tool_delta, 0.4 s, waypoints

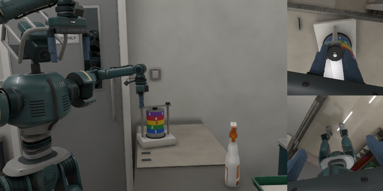R -229 29 866, 0 100 0, -64 0 -77, 110. L -24 343 1576, 0 100 0, 9 0 100, 27. Base. Camera 601, -1 18 98, 100 3 0

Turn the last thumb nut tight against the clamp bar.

R500500500 L500500500500500500512
